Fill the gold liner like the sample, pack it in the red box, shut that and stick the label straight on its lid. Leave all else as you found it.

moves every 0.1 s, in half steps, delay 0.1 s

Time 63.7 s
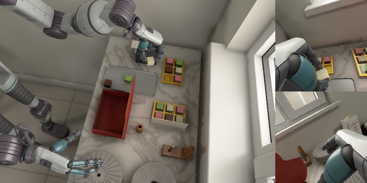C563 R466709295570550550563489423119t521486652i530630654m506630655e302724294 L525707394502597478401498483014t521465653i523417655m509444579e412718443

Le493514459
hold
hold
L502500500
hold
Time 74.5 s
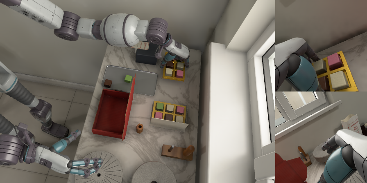C563 R466709295571550550563489423119t521486652i530630654m506630655e302724294 L559731404501600500400501496073t521506653i521380656m509445579e429710441

L454430503500498500500
L421454504
L399474505500496502500
L393478506500496502500
L391486504500496502500
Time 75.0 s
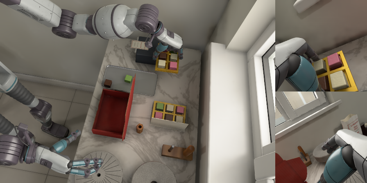C563 R466709296570550550563489423119t521486652i530630654m506630655e302724294 L542717405502600500400502494073t521505653i521380656m509445579e419714446

L391490504502496502500
L392494500502494502500
L390496496
L390498490500496502500
L391500488500496502500
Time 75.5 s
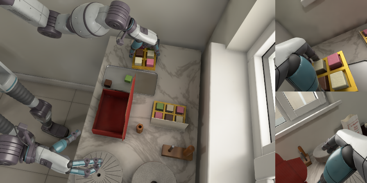C563 R466709295570550550563489423119t521486652i530630654m506630655e302724294 L515715405502600500401502490073t521505653i521380656m509445579e398720450

L393502478500496502500
L396506466502496504500
L410508447502496502500
L423512426500494502500
L442514410
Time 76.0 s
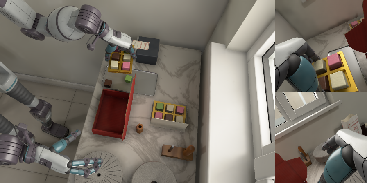C563 R466709296570550550563489423119t521486652i530630654m506630655e302724294 L489715397502600500401502486073t521505653i521380656m509445579e380724446

L459516399500496502500
L474516394500496502500
L480518392500496504500e526508450
L488518393500496502500e545502467
L496520395e556498476
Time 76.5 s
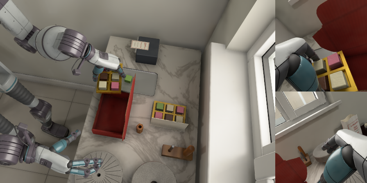C563 R466709295571550550563489423119t521486652i530630654m506630655e302724294 L480720370501600500402501482073t521505653i521380656m509445579e383727432

L502524398500498502500e556500468
L507520404500498502500e546500451
L508516418498496500500e524502444
L505512434e512504451
L503508458
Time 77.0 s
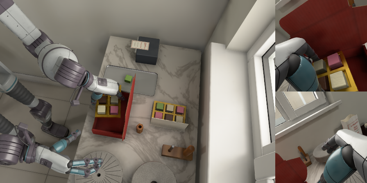C563 R466709295571550550563489423119t521486652i530630654m506630655e302724294 L481725347501600501402501479073t521505653i521380656m509445579e393727420

L502506476
L503502490
L500500496
hold
hold
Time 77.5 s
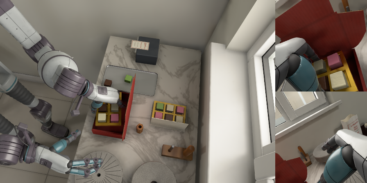C563 R466709296571550550563489423119t521486652i530630654m506630655e302724294 L481726342501600500402501479073t521505653i521380656m509445579e393727417

L508502501t500484502i500508502m500499499
L516506499500502500500
L522508498
L522508498500502500500t500487502i500511502
L518510497500502500500
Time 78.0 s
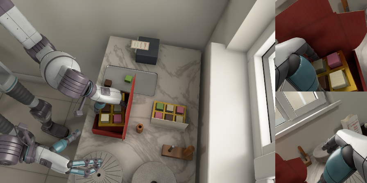C563 R466709296570550550563489423119t521486652i530630654m506630655e302724294 L485728341501600500402501480072t521503654i521378655m509444578e395727417

L510514499
L504524500e497500514
L500530500e506496531
L500540500e515494543
L502548502e505496536
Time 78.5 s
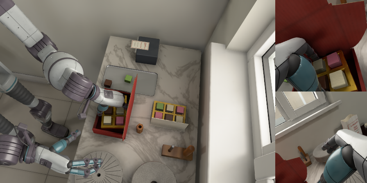C563 R466709295571550550563489423119t521486652i530630654m506630655e302724294 L487735341501600500402501481072t521503654i521378655m509444578e397726422

L500552502e490500523
L500542500
L498532500
L498524500
L500512500
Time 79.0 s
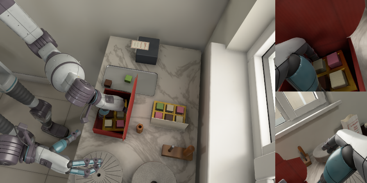C563 R466709295570550550563489423119t521486652i530630654m506630655e302724294 L486745341501600500402501481072t521503654i521378655m509444578e394726426

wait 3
Lt500491501i501508502
Lt500497501i500503501
L500504500t500501500i500499500
hold
Lt500501500
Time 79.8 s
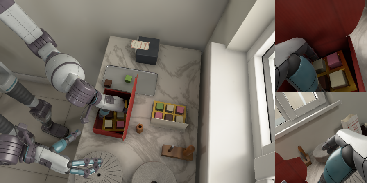C563 R466709296570550550563489423119t521486652i530630654m506630655e302724294 L486746341501600500402501481074t521505654i521377655m509444578e394726426

Li500499500
Lt500502500i500498499
hold
Lt500503499
Li500497499
hold
Lt501504499
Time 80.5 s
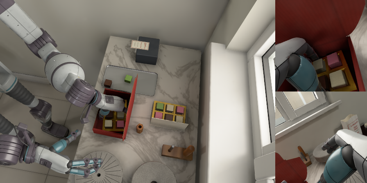C563 R466709296570550550563489423119t521486652i530630654m506630655e302724294 L486746341501600500402501481074t521505654i521377654m509444578e394726426

Li501496499
hold
Lt501505499
hold
Li501497499
Li501498499
Lt501504499i501499500
Li501500500
Li501502501
Lt501503499i501503501
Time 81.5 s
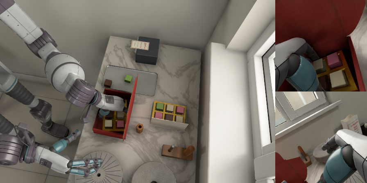C563 R466709296570550550563489423119t521486652i530630654m506630655e302724294 L487746341501600500402501481075t521506653i522379655m509444578e394726426

Lt501502499i501505501
Lt501500499i501506501
Lt500498500i500506501
Lt501495501i500507502
Lt501494502i500508502
Li500509502
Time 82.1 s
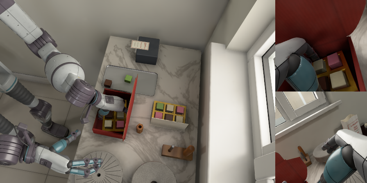C563 R466709296571550550563489423119t521486652i530630654m506630655e302724294 L487746341501600500402501481074t522506653i522380655m509444578e394726426

Li500510501
Lt500495501i500510502
hold
Li500510502
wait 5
Lt500494501
Li501510502
hold
hold
Lt499494501i500509501
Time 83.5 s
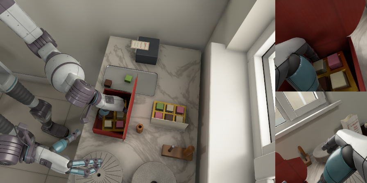C563 R466709296571550550563489423119t521486652i530630654m506630655e302724294 L487745341502600500402502481074t522507653i522382656m509444578e394726426

hold
Li500508501
hold
hold
Li501509502
hold
Li501510502
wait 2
L496504500
L496502500i500509501
L496494500
L496482500
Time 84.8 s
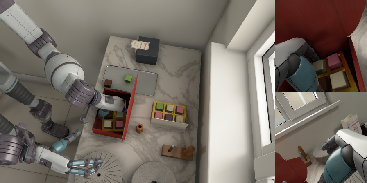C563 R466709296570550550563489423119t521486652i530630654m506630655e302724294 L486745341501600500402501481074t521507653i522383656m509444578e394726426

L500462500
L500444500
L500438500e527496488
L500440500
L500452500i500508501
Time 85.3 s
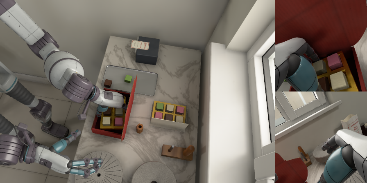C563 R466709295570550550563489423119t521486652i530630654m506630655e302724294 L486733341501600500402501481074t521508653i521383656m509444578e399726423

L500468500i500509501
L500486500
Li501509502
hold
hold
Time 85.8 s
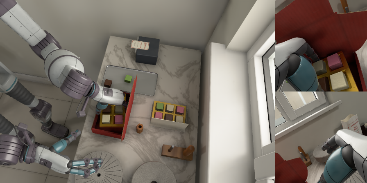C563 R466709295571550550563489423119t521486652i530630654m506630655e302724294 L486728341501600500402501481074t521509653i522384656m509444578e400725422

hold
hold
Li500508501
Li500507501
hold
Li500506501
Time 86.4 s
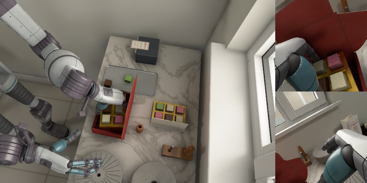C563 R466709295571550550563489423119t521486652i530630654m506630655e302724294 L486729341501600500402501481074t521509653i522384656m509444578e400725422

hold
hold
Li499505501
hold
hold
Li500505500
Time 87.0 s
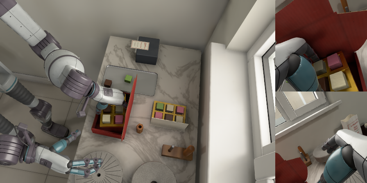C563 R466709295571550550563489423119t521486652i530630654m506630655e302724294 L486729341501600500402501481074t521508653i521382656m509444578e400725422

Li501504500
Li501503500
hold
Li500505501
Li500506501
Li500507502
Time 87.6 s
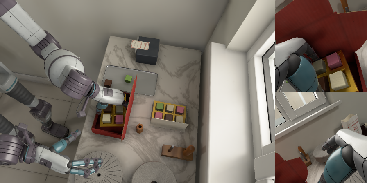C563 R466709295571550550563489423119t521486652i530630654m506630655e302724294 L486729341501600500402501481074t521507653i521381655m509444578e400725422

Li500508502
Li500509502
hold
Lt500494501i500508501
Li500507501
Li500506501
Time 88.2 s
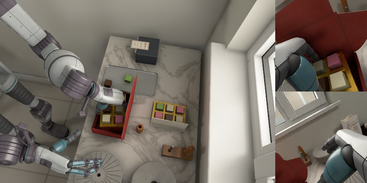C563 R466709295570550550563489423119t521486652i530630654m506630655e302724294 L486729341501600500402501481074t521508653i521383656m509444578e400725422

hold
Li500505501
hold
Li501505501
hold
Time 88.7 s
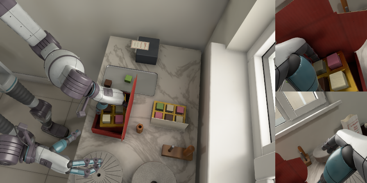C563 R466709295570550550563489423119t521486652i530630654m506630655e302724294 L486729341501600500402501481074t521507653i521382656m509444578e400725422

Lt501494501
hold
hold
Li499505500
hold
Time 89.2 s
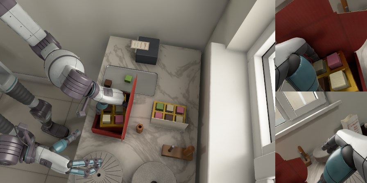C563 R466709295570550550563489423119t521486652i530630654m506630655e302724294 L486729341501600500402501481074t522507653i522382656m509444578e400725422

Lt500494501
Li500505501
Li501506501
Li501507502
Lt499495501i500508502
Li500509502
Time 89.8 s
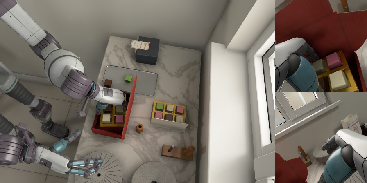C563 R466709295570550550563489423119t521486652i530630654m506630655e302724294 L486729341501600500402501481074t522507653i522382656m509444578e400725422

hold
hold
hold
hold
Li500506501
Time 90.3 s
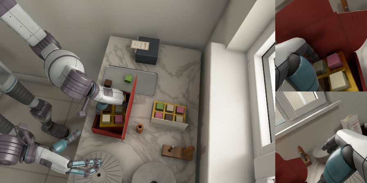C563 R466709295570550550563489423119t521486652i530630654m506630655e302724294 L486729341501600500402501481074t521508653i521383656m509444578e400725422

hold
hold
Li500505500
hold
hold
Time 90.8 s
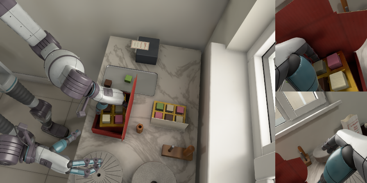C563 R466709295570550550563489423119t521486652i530630654m506630655e302724294 L486729341501600500402501481074t521508653i521383656m509444578e400725422

Li501505501
Li501506501
Li501507501
Li500508502
Li500508502
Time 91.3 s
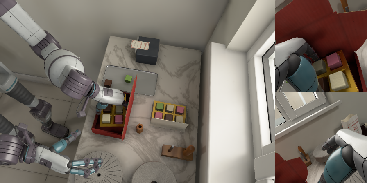C563 R466709295570550550563489423119t521486652i530630654m506630655e302724294 L486729341501600500402501481074t521508653i522383655m509444578e400725422

Li500509502
hold
hold
Li500508501
Li500507501
hold
